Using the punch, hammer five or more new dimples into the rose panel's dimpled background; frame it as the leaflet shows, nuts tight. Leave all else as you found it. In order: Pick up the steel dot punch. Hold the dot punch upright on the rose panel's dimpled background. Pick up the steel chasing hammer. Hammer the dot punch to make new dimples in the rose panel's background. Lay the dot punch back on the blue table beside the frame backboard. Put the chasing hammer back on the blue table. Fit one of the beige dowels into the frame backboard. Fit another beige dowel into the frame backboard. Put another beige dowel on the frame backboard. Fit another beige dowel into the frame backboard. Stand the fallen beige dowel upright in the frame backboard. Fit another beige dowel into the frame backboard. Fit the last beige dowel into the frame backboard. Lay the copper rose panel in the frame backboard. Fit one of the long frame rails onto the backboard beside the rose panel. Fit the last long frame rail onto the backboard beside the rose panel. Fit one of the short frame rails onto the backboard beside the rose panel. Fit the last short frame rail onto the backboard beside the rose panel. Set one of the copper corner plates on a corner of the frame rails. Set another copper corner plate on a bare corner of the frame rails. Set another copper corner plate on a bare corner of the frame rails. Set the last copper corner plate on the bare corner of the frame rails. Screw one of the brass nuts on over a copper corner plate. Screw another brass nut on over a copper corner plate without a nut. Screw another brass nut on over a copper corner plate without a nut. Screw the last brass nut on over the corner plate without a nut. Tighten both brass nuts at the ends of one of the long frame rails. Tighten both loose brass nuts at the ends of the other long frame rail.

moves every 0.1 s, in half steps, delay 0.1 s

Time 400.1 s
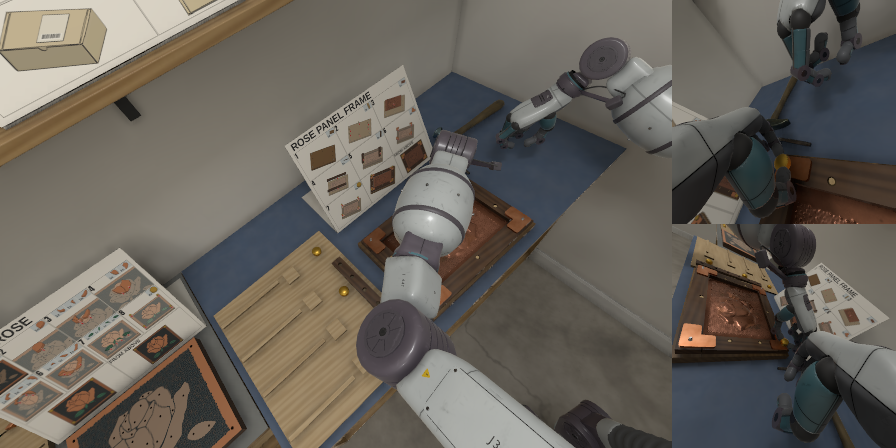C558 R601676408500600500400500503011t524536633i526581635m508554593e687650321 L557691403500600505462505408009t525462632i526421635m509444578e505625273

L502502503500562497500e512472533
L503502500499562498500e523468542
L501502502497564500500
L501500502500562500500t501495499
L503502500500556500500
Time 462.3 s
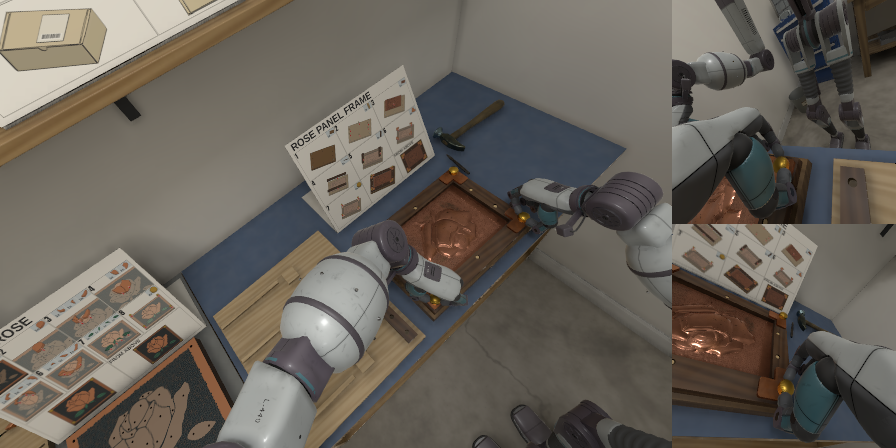C558 R595691359498600504484496599009t523537633i527578635m509555579e670680250 L529691308505600500409505541010t525463633i526422635m509445579e460596234

R498500497500604497500e365506485 L506500501497604502500e546490610
R496500495499600496500t501504499i500497499m500501500e411498538 L507498500497602502500t499496499i501503499
R499500498499566496500t501501500i500498500m500501500e451496541 L507498500497568502500t500499500i500501500
R500500500500520497500t500499500i500499500m500499500 L506498501497520502500t501500500i500499500
R500500500500458497500t500499500i500501500m500499500 L504498499498458501500t500501500
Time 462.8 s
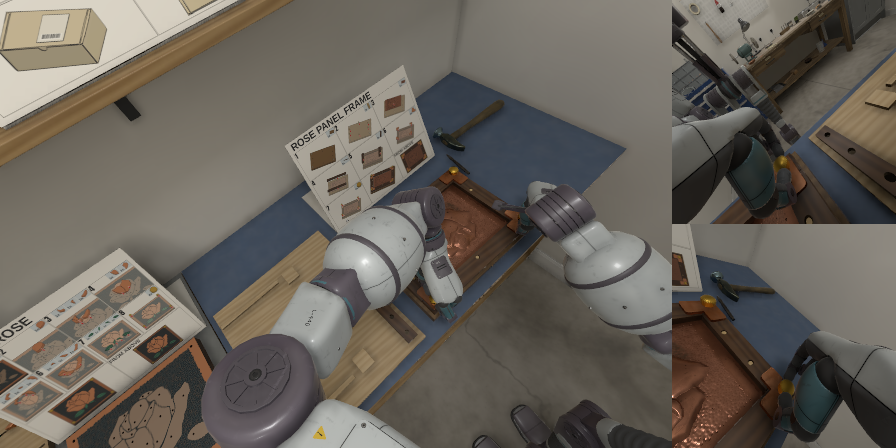C558 R594691358502600504557495582010t523536633i526578635m509556579e650680252 L529691308502600496462505592011t525464633i526421635m509445579e468594252

R501500502500410497500e643498527 L503500500500410500500i500499500e463514426
R502500503500392500500t500499500i500501500 L498500501500392500500t500501499
R502498503500392503500t500497499i500502499 L498498501502392499500t500502500i500498500e455506391
R500498503500396503500 L498498501500396497500t500502500
R500498503500400503500t500498500 L497498500502402496500t500501500e465496392
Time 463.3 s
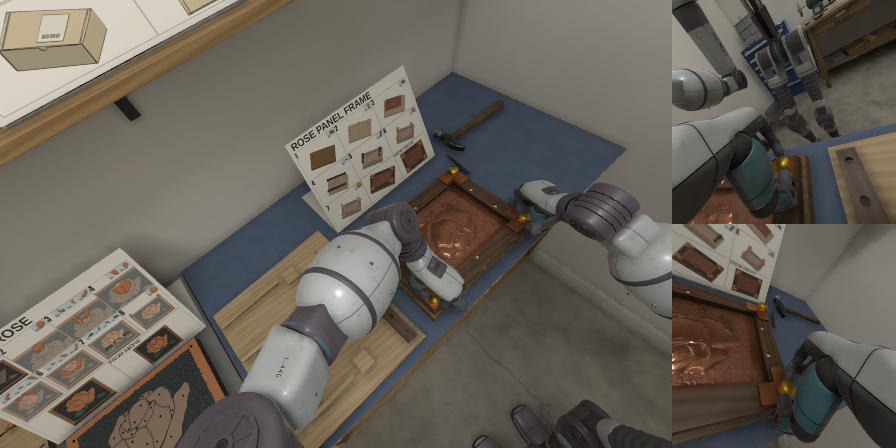C558 R594691359501600505478495597014t523534632i526581635m509555579e690675265 L529691308503600498406504534014t525467633i526419635m509445579e458597229

R500498503498408504500t501501501i500501500m500499506 L496500498503408498500t500500499
R500496503498420504500m500500507 L496498501503418498500
R501498502498428504500m500500507 L497500500503428498500t500499500m500501504e482478434
R501500502498436504500m500500508 L499500498503438498500m500501507e484468455
R501498504498462504500m500500507 L500498500503462498500t499499501i499499500m500501509
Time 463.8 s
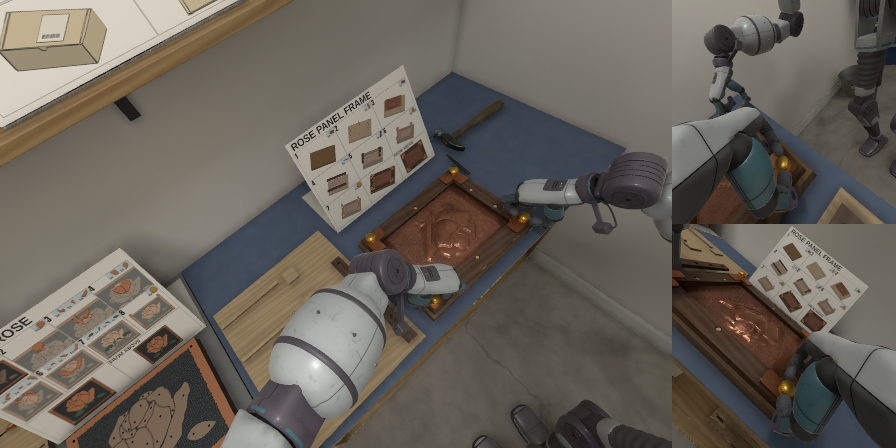C558 R594691359498600505416495554014t524534633i526582635m509554586e716656289 L528691308504600501409504459014t525467632i526418635m509446581e452591210

Lm500500508
R500500500497498502500
hold
hold
R498500501500478500500 L500502500500478500500
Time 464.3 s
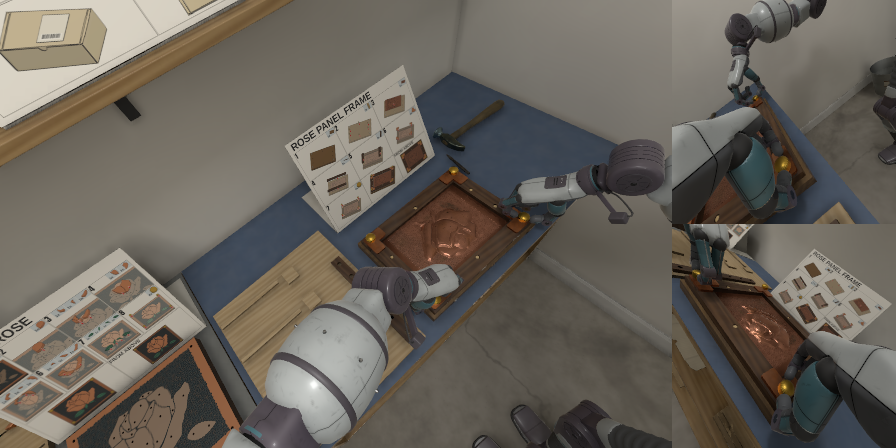C558 R594691359495600503411495545014t524534633i526582635m509554592e718654291 L528691309505600503414505450014t524466633i526417635m509446591e451591208

R498500501500456500500 L499502498500456500500e497504465
R500500503500448500500 L499500498501448502500e503530446
R498500501500446500500 L499500498501446502500e511552437
R498498501500444500500 L499500498502446499500
R498498501497444500500e478480551 L499498498503444500500
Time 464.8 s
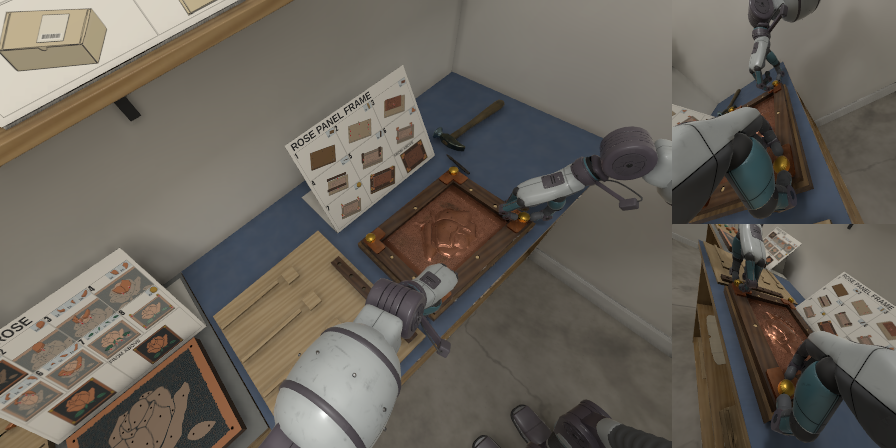C558 R593691360495600502400495505014t524534633i526582635m509554592e720644307 L528691308503600504441505419014t524466633i526417635m509446591e453599196

R498502501497444500500 L499500498501444502500
R497502500497444500500 L497500500501444502500m500500501
R498500501499436498500 L497500500501436502500m500500502
R497500500499422498500 L499502498501422502500
R497500500499412498500 L500500497502412503500e547588500
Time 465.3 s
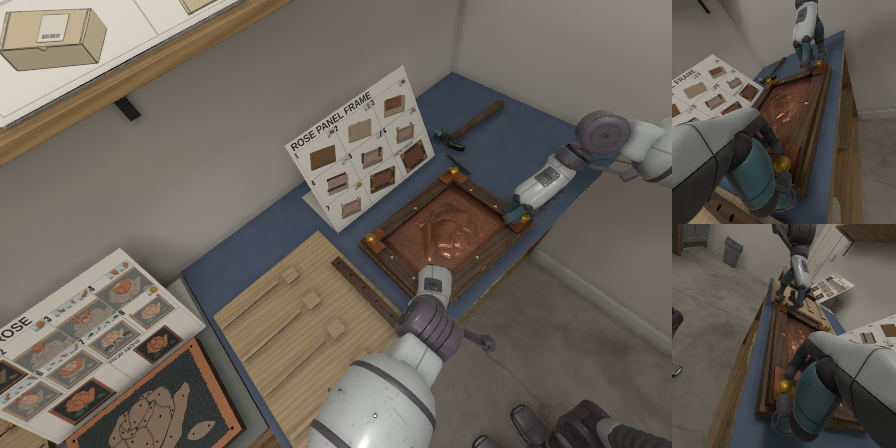C558 R593691359496600498413496451014t524534633i526582635m509554592e709641320 L527691308501600504493504400014t524466633i526417635m509446592e460616187

R496500498499404498500 L499500498502404503500
R498500497499402498500m500500501 L502500499501400502500t500499500i500501500e566604543
R499500498499430498500i500496501 L503502498500428503500t500496500i500504500
R498498501 L502500499t501500500i500505500
R500498500500526497500i500495500 L498498501499526506500t500501500i501505500
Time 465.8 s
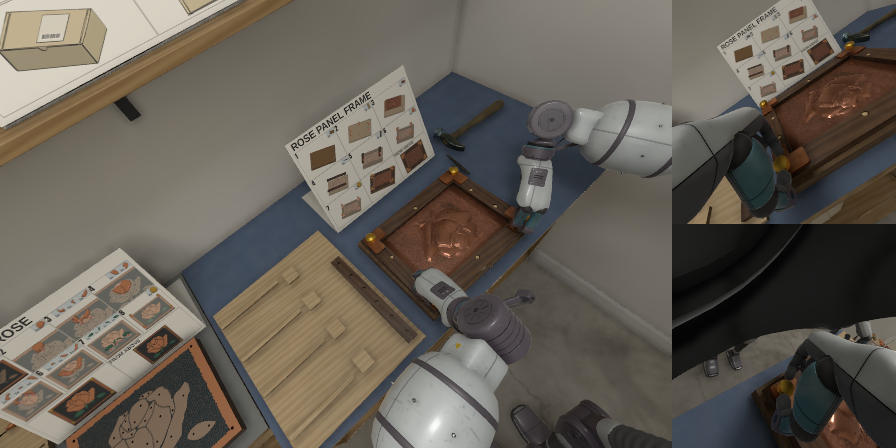C558 R593691359498600496469495405013t524534633i526580635m509554593e692638332 L527691308498600505563505422012t524465633i526420635m509446593e472635193

R503500500500572497500t500502500i500499499m500500499 L498500501500574503500t500499499i500500499e448424466
R504500502499594498500t500504499i500498498m500500497 L500500500500594500500t500495498i500501498m500500497
R504500502498594501500t500506498i501496498m500499496 L500498500500594500500t500493497i500503498m500501496
R504502502500590503500i501496498m500500496 L500500503499590498500e452408495
R503500500502578503500t501507498i501495498m500500496e566510437 L500500503499578496500t500495499i501505499m500500496
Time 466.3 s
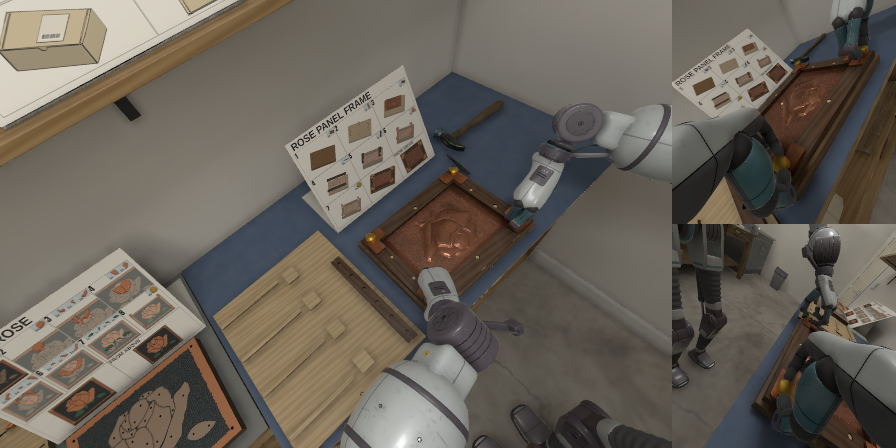C558 R593691359498600497416496446010t524536633i526578635m509554590e711641319 L528691308498600505499505400009t524463632i526421634m509446589e459614188

R503500500502566503500m500500496 L500498503499566496500m500500496
R502500499501560502500m500500496 L498498501500560497500i501505499m500500496
R500500500501558502500m500500496 L500498503500558497500m500500496
R502500499501556502500m500500496 L500500503498554497500t501494498i501506498m500500496
R502500499501554502500 L500500503499552498500m500500496
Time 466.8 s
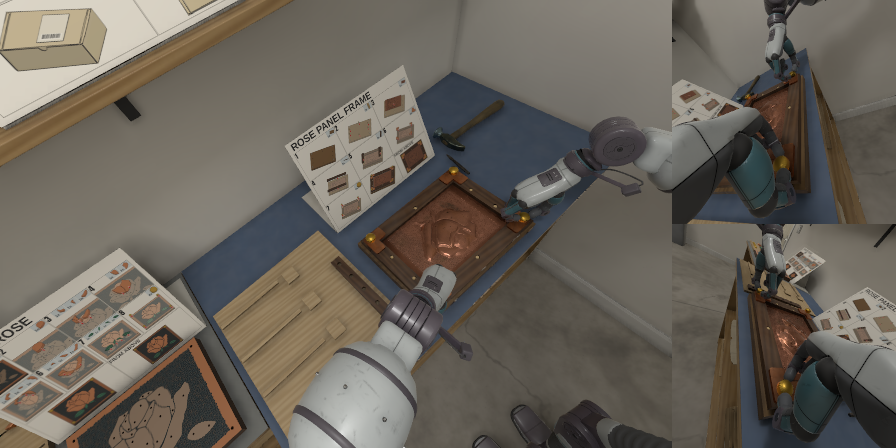C558 R594691360496600500400496503010t524536633i526578634m509554583e721644306 L528691308502600505443505418009t524463633i526422635m509446583e453597197

R502500499501552502500m500500497e503536443 L500500503499552498500
R502500499503552500500 L500500503499554498500t500494498m500499498
R499500498503558500500t502506498m500501498 L501500504499560498500e508516541
R499500498503570500500 L502498503497570500500e517542540
R500500497502578499500 L504498502497576500500m500499499
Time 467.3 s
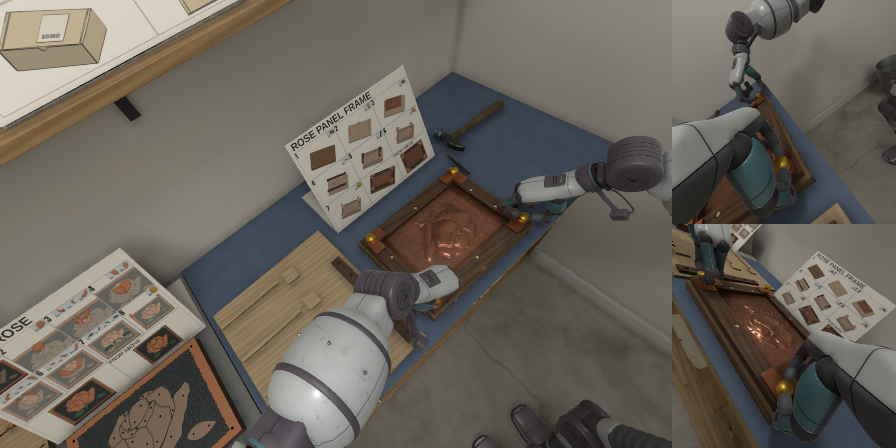C558 R594691360496600502415495552010t524536633i526578635m509555580e716657289 L528691308504600503410505457009t525463633i527422635m509445580e453598208

R500500497502584499500 L504500502499584498500
R500500497502590499500 L504500502499592498500
R500500497502596499500 L504500502498596501500e531504606
R499500498502602496500 L506500501497600502500
R498500497502606496500 L504498499497604502500e541492616
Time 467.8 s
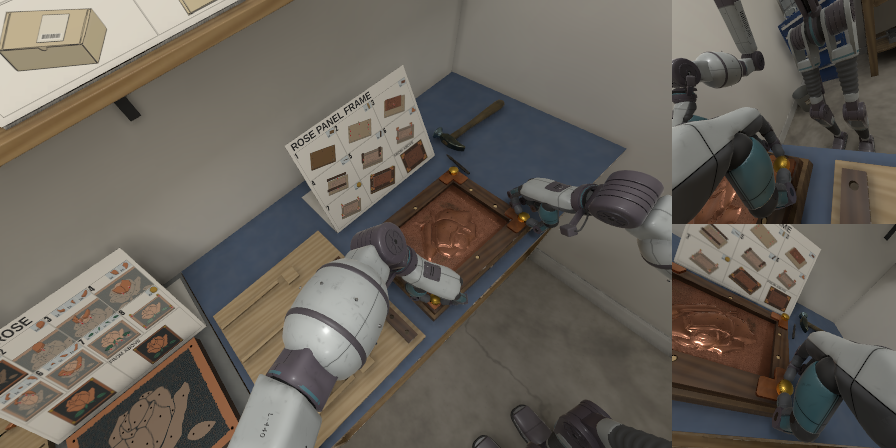C558 R595691359498600504481495598010t524536633i526578634m509555579e685676263 L529691308505600500407504537010t525463633i527422635m509445579e460602231

R498500497502610496500 L504500499497610502500
R498500497501606494500t501505498i500497499m500501499e330512471 L504498499497608502500t500495498i500504498e544484601
R496500498501570494500t500502500i500499500m500501500 L504498499497570502500t500498500i500501500
R497500500500520497500t500499500i500501500m500499500 L503498500497520502500t500501500i500499500
R503500500500458497500m500499501 L503500500498458501500
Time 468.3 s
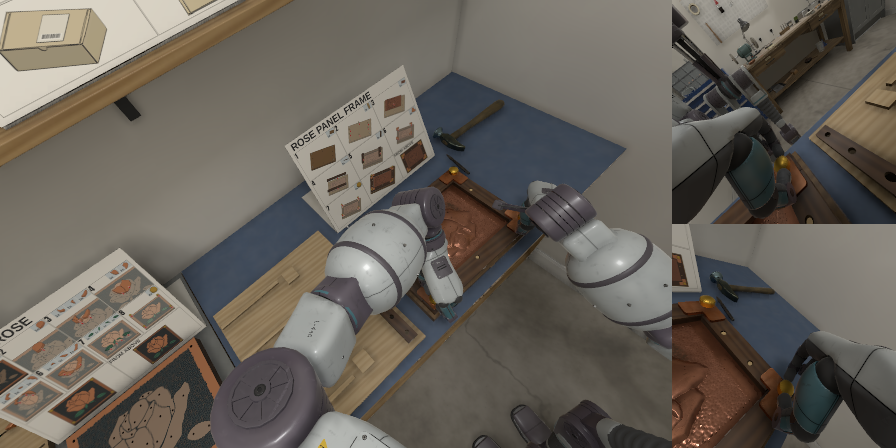C558 R594691358502600505557495582011t524536633i526578635m509556579e653680254 L529691308502600496462505592010t525464633i526421635m509445579e468599249

R502500503500408497500t501499500i500501500e642494528 L501500502501410502500t500501500e466512426
R501500502502392499500t500499500i500501500 L498500501500392500500t500501500i500499500
R502498503501392502500t500498500i500502500e672464560 L498498501500392497500t500503500i500498500e458504395
R500498503500396503500 L497500500500396497500i500498499
R500498503498402504500i500501500 L497498502502402499500
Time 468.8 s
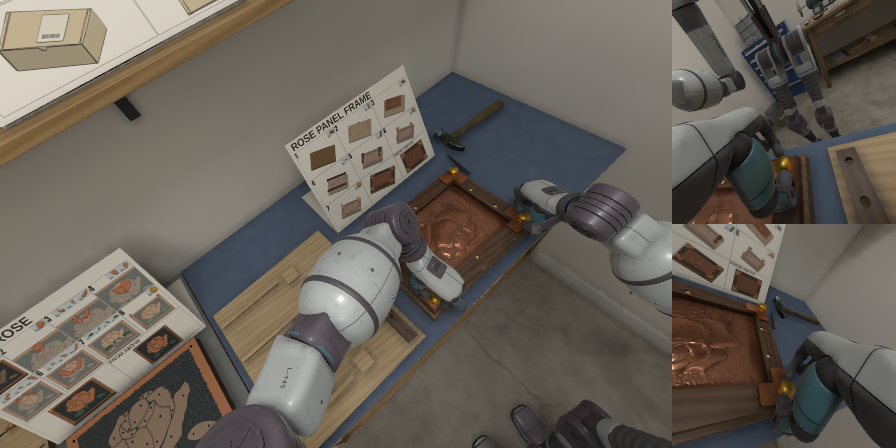C558 R595691359501600506478494597014t524533633i526580635m509555580e693673268 L529691308503600498406504534015t524467633i526419635m509445579e459601226

R500498503498408504500t500501500i500501500m500499505 L496500501503406498500t500500499i500498500m500501504e472492397
R500498503498414504500m500499508 L497498500503414498500t500499500m500501508
R500498503498418504500m500499509 L498500497503418498500i499499501m500502509
R500498503497424502500i500501501m500500507 L497500500503424498500m500500508
R500498503497434502500m500501505 L497498500503434498500t500499500m500500506
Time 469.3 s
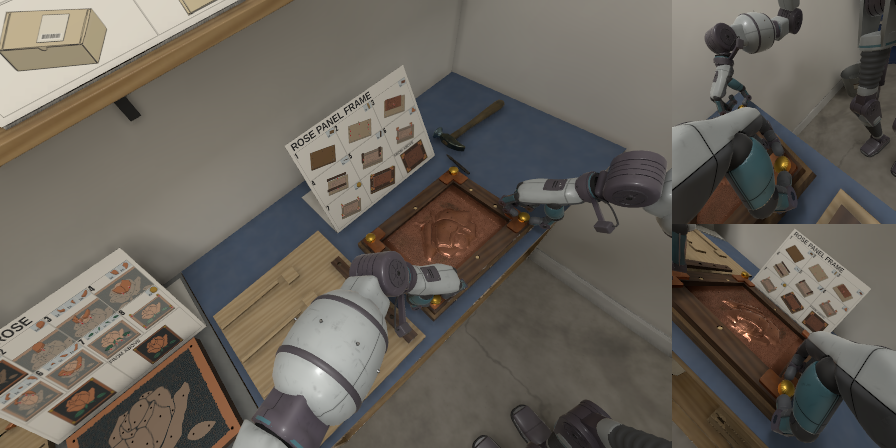C558 R594691360498600505414496550014t524534633i526582635m509553588e719652295 L528691308503600501411504455015t524467633i526417635m509447587e453599204

R500500503497440502500e520446567 L500498497503442498500m500499504e504520440
R498500501497442502500 L500500497503444500500e515548432
R497498500497442502500 L499502496503442500500
R497498500497442502500m500500501 L498500497503442500500
R498500501497442500500 L499500498503442500500
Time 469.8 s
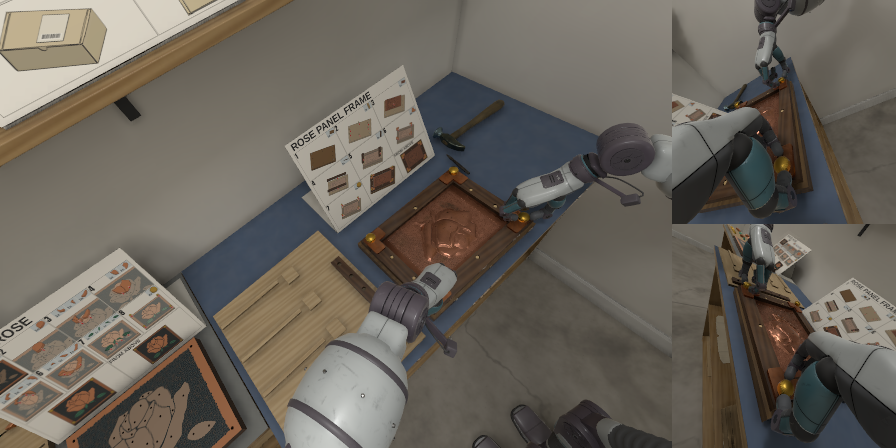C558 R593691360496600501400496496014t524534633i526582636m509555592e720641311 L528691308503600504448505414015t524466633i526417635m509446592e456607190

R497500502497442500500 L500500500501440502500
R496500501497434500500 L500500500501432502500
R496500498499420498500 L499500498501422502500
R497498500500412500500 L499500498502412503500m500500501
R496498498499404498500 L500500497502402503500e570604518
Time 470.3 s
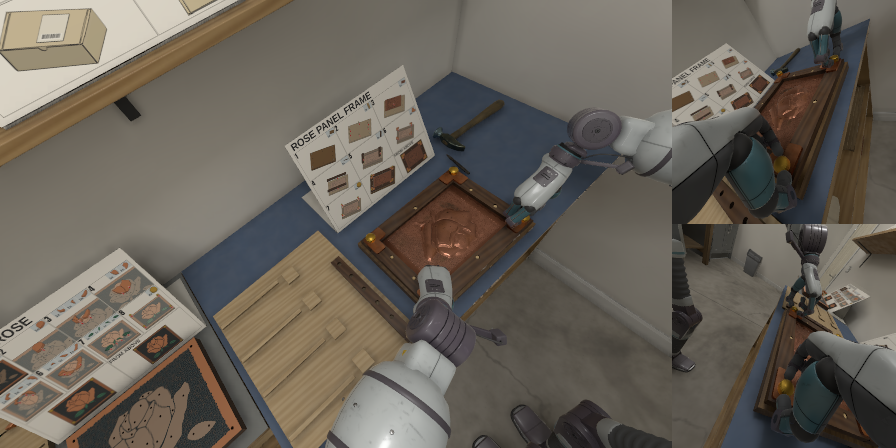C558 R593691359496600498422496437014t524534633i526582636m509554593e706638325 L527691308500600505510505401015t524466633i526417635m509446592e467627184

R498500497499400498500t500501500i500498500 L502500496501400502500i500502500
R497498500499430498500t500505500i500495500 L502498499500430503500i501505500
R497500500498474497500i500495500 L502500499499474506500i501505500
R500500500499532496500t500500499i500499500 L502500499499532506500t500499499i500501499
R500500500499580498500t500501499i500498498m500500498 L501500502500580503500t500496499i500501499m500500498e432414468
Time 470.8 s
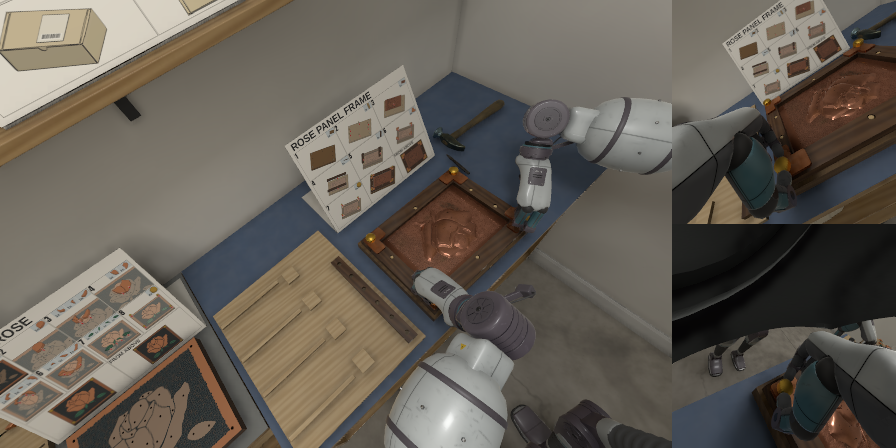C558 R593691359498600496466496406010t525536634i526579636m509554593e695637332 L527691308497600505560506420012t524466633i526422635m509446593e476639188

R503500500500598500500t500504498i501496497m500499496 L500498500500598500500t500494498i500503498m500501496
R504498502501594502500e587512436 L498498501500596497500i501504498
R504500502500588503500t501507498i501495498m500500496 L497500502500588497500t500494498i501505498m500500496
R501500502500576503500m500500496 L497498502500576497500m500500496
R501498502502566503500m500500496 L498498504500566497500t500495499m500500496
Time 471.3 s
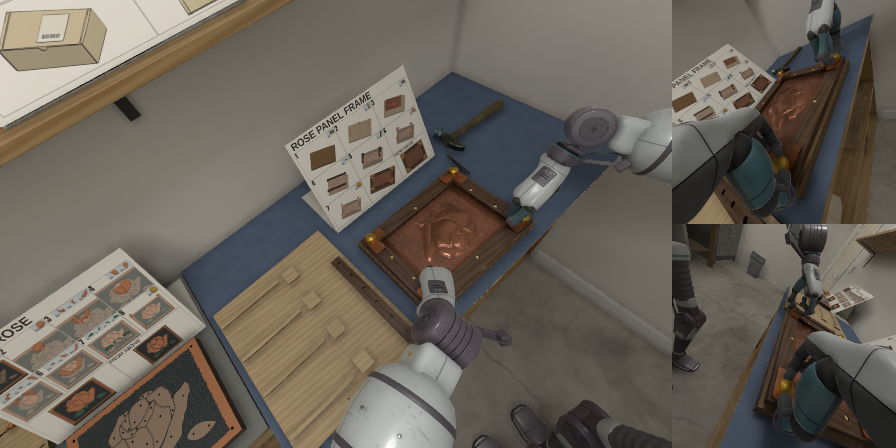C558 R593691360497600498407496462009t524537633i527579634m509554588e715640317 L528691308499600505481505402009t525463632i526422634m509446588e460615186

R501498502502562503500m500500496 L500500503499562496500m500500496
R502498499501560502500m500500496 L500498503499560496500m500500496
R502500499501558502500m500500496e521524447 L500498503499558498500
R500498500501558502500 L501500504499558498500i501505498m500500496
R500498500503558500500m500501497 L501500504499558498500
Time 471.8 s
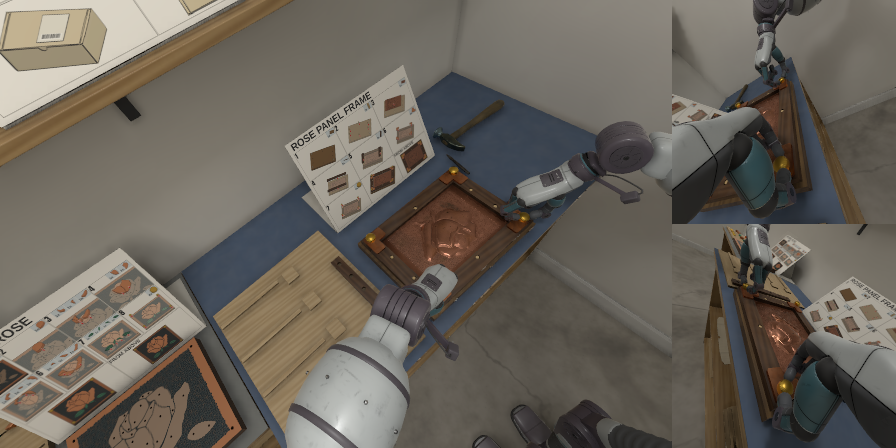C558 R594691360496600500402496518009t524537633i526578635m509554581e722644304 L528691308502600504431505427009t525463633i526422634m509446582e454603196

R500498500503562500500 L501498504499562498500
R502500499503570500500e463572413 L502498503499570498500t500494498m500498498
R499500498502576499500 L502498503499576498500
R499500498502582499500 L504500502497582500500
R500500497502590499500 L504498502497590500500
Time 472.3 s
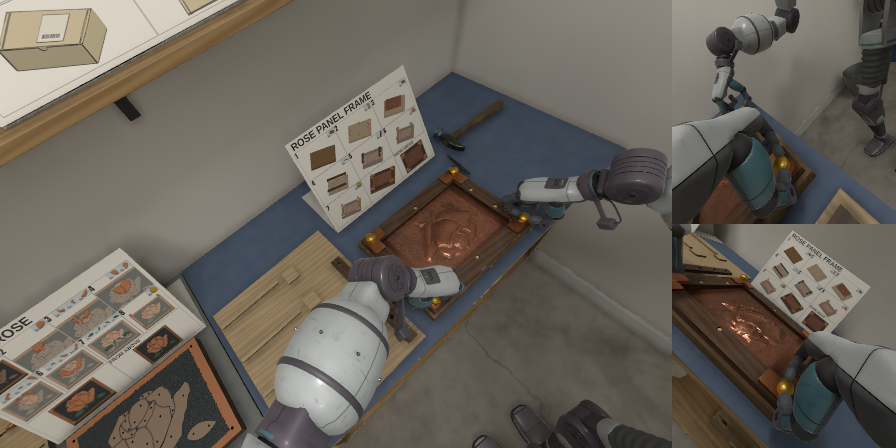C558 R594691360496600503432495573010t524536633i527578635m509555579e711663282 L528691308504600502402505482010t525463633i527422634m509444578e456605212

R502498499503596498500 L504498502497596500500
R499498498502600496500 L506500501498600501500e534500611
R499500498502604496500 L506498501498604501500
R499500498500608497500e325536447 L504498499497610502500e543488613
R499500496499610496500t501506498i500497500m500501499 L506500498497610502500t500495498
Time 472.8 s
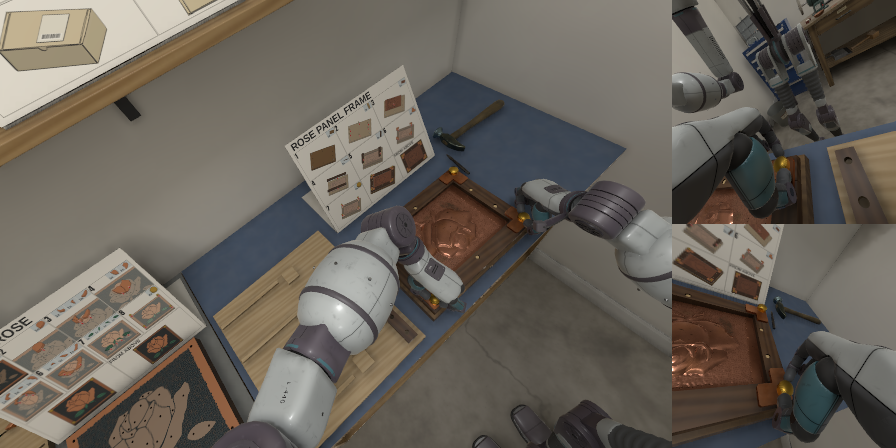C558 R595691359499600505516495599010t524536633i527577634m509555579e671679259 L529691308505600498426504567010t525463633i527422635m509444578e465605239

R498498497501578494500t500502499i500499500m500501500 L504498499498578504500t500498499i500502499
R496500498501532494500t500499500i500501500m500499500 Lt499500500i500499500
R500500500499470496500m500499501e548500515 L503498500498470501500t500501500e492500486
R502500503499416498500 L502500503498416501500t500501500i500499500
R502500503500392500500t500499500i500501500e673478540 L500500503500394500500t500501500i500499500e462512407
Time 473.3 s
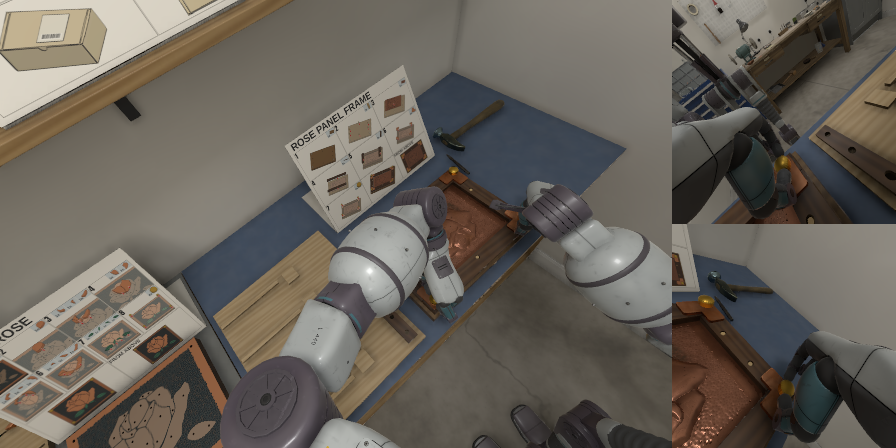C558 R595691359503600505541494591012t524535633i526579635m509555579e667680259 L529691308502600496445504584012t524465633i527421635m509444578e466605241

R501498502501390502500t500498500i500502500 L498498501502392499500t501502500i500498500
R500498503500396503500t500498500 L497498500500396497500e463502388
R500500503500400503500 L497500500500400497500
R500498503498404504500t500501500i499502500m500499506 L496500501503404498500t500501500
R498498501498410504500m500500507 L497500500503410498500e477490401
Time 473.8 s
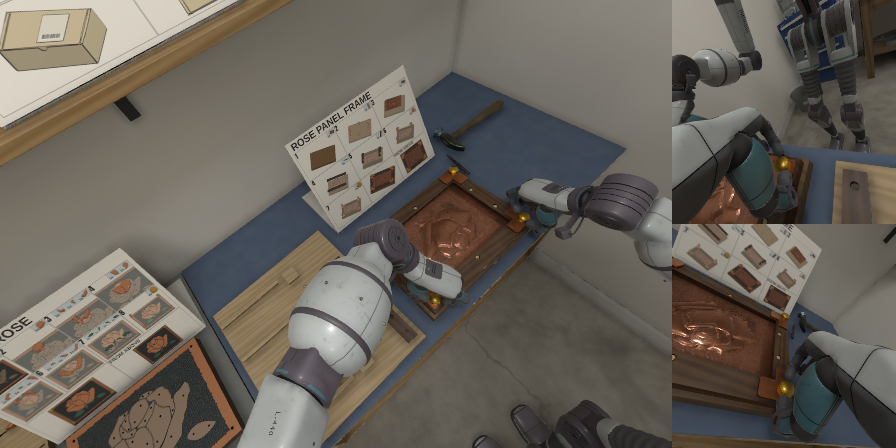C558 R594691360500600506448495585015t524532634i526581635m509555580e708664280 L529691309504600499400504503015t525467633i526419635m509444578e458606214

R500498503498416504500m500500508 L497498500503416498500t499500500m500501504
R500498503497432502500i500501501m500500507 L497498500503432498500t499499500i499499500m500501507
R501498504497466502500m500500506 L499498498503464498500m500500507
L500498500503490498500m500500507
R499500498497498502500 Lm500501506
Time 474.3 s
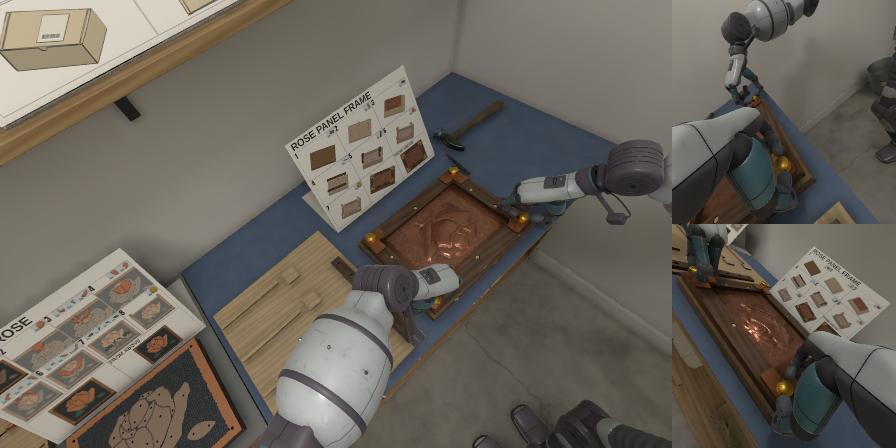C558 R594691360497600504411495545015t524533634i526583635m509554591e721649297 L528691309504600502414505449015t524467633i526418635m509445585e455603201

R500500500 Lm500501504
hold
R500500500500488500500 L500502500500490500500
R499500498500466500500 L499502498500466500500t500499500
R498500501500448500500 L498502497500448500500e506522451
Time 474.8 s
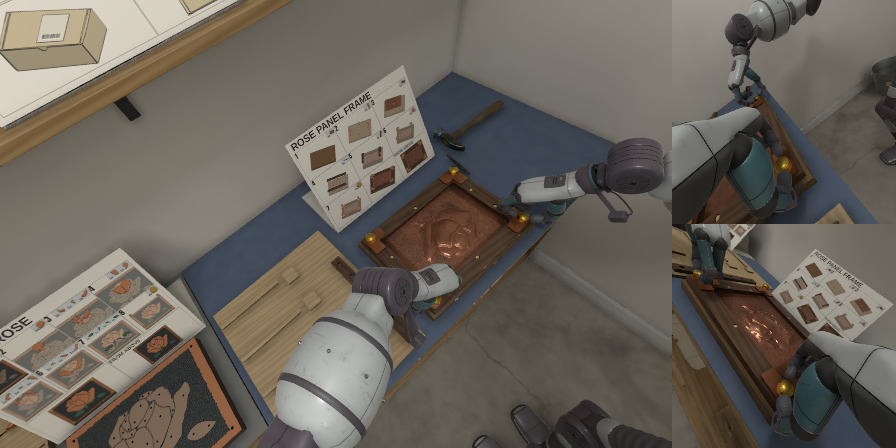C558 R594691360496600503408495538015t524533634i526583636m509554592e723646301 L528691309504600503417505444015t524467633i526418635m509446590e455603199

R498500501500442500500 L498502497501442502500e518548437
R498502501498440501500e489470553 L499502498501440502500
R498498501498440501500 L497498500503438500500m500500501
R498500501498438501500 L499500498503438500500
R498500501499436498500 L499500498501438502500
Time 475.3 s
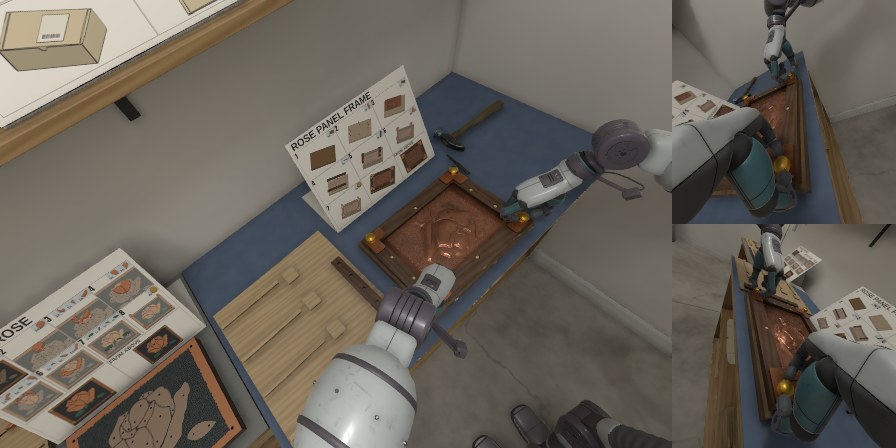C558 R593691360495600501401495485015t524534634i526583636m509554592e719638315 L528691308502600504459505409014t524466633i526418635m509446591e460615185

R497500500499430498500 L499500498501430502500m500500501
R497500500499420498500 L499500498501418502500
R496500498499410498500m500500501 L499500498501408502500m500500501
R496498498499398498500 L499500498501398504500m500500501
R496500498498402497500t500502500i500497500 L502500499501402504500t500498500i500502500e591608540
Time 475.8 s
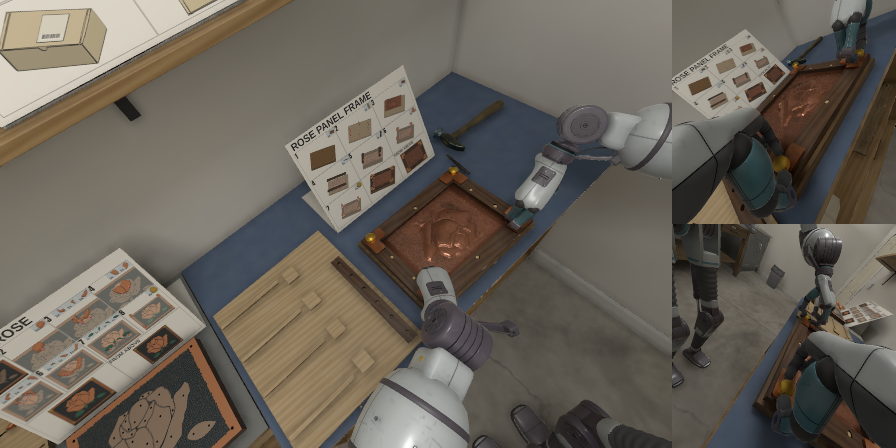C558 R593691359496600498438496422015t524534634i526583636m509554593e701636329 L527691308500600505531505405014t524466633i526418635m509446592e476638182

R497500500498438497500t500505500i500495500 L502500499501438504500t500495500i501504501
R498498501500490497500i500495500 L500498500501490504500i501504501
R502500499500552497500t500500499i500499499 L500500500498552504500t500500499i500499500
R503500500499592498500t501501498i501498498m500500497 L498500501500592503500t500499499i500501499m500500499e415402468
R504500502500600500500t501504497i501496497m500499496 L497500502500600500500t500497498i500504497m500500496
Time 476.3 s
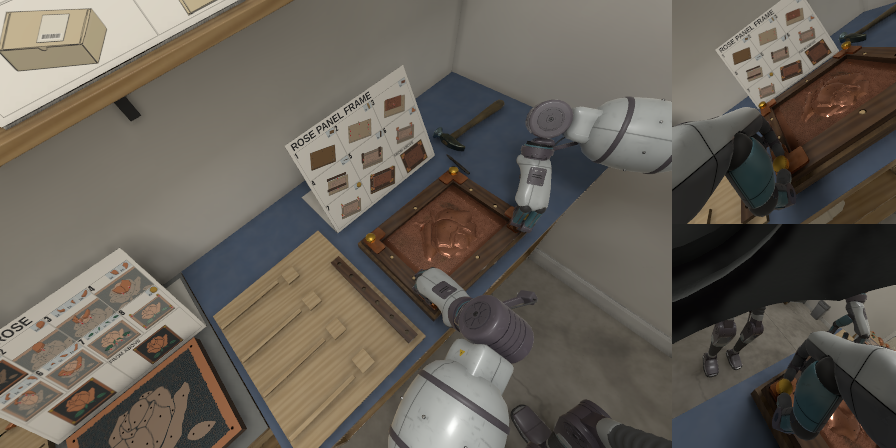C558 R593691359498600496446496416011t523535633i526579635m509554593e702637328 L527691308497600505541506409011t524464633i526420636m509446592e474636183

R504500502501594502500 L497500502500594497500t501495498i501505498
R502498503500584503500t501506499i500495499m500500496 L497498502500584497500m500500496
R501498502501574504500t501506499m500500496 L497498502500574497500t500494499i501505499m500500496
R501498502502566503500m500500496e549506449 L497498502499566496500m500500496
R503500500501564502500t501506498m500500496 L498498504499564496500t499494498m500500496
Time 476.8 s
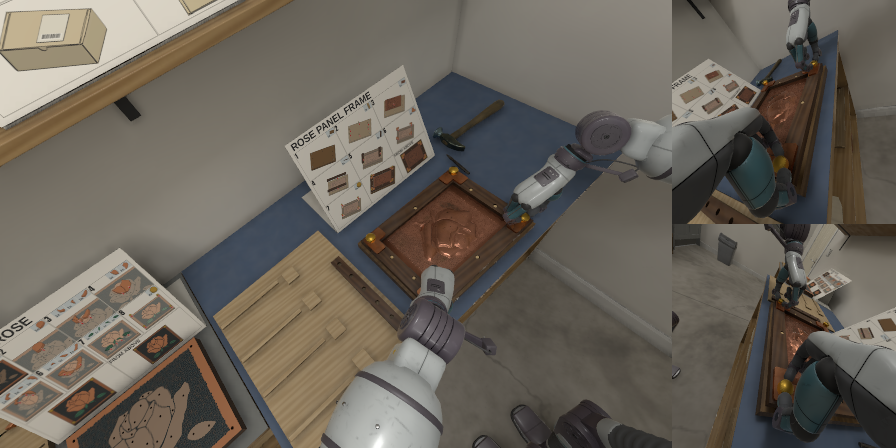C558 R593691360496600499402496479009t524537633i526578635m509554586e720637315 L528691308500600505464505407009t525463633i527422635m509446586e460614186

R502500499501564502500i501495498m500500496 L496498505499564498500m500500496
R502500499501562502500t501507498m500500496 L498498504499562498500m500500496
R500500500501562502500e504544438 L499498506499562498500
R500500500503564500500m500501497 L499498506499564498500m500499497
R502500499503572500500 L501498504499572498500
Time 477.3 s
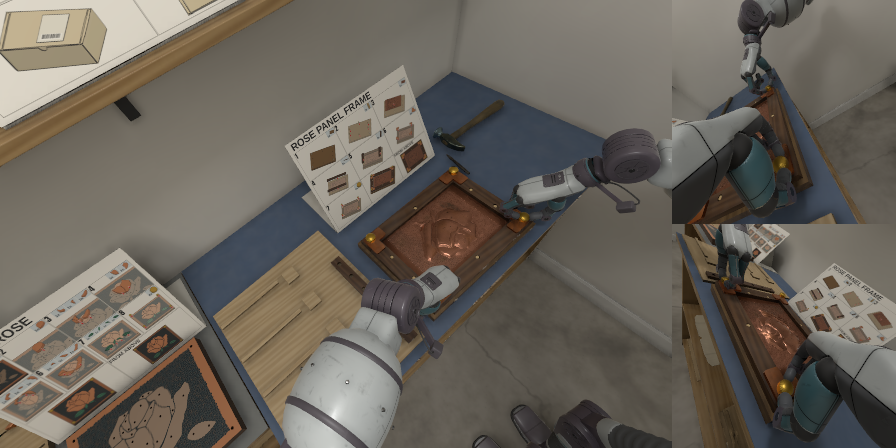C558 R594691360496600501407495537008t523537633i526578635m509554581e723646300 L528691308503600504418505442009t525463633i527422635m509446581e456607198

R502500499502578499500 L502498506499578498500
R500500500502582499500 L502498506497582500500
R500500500502588499500 L504498505497588500500e520506599
R502500499503594498500 L505498504498596501500
R500500497502600496500 L505498504498600501500e531498616
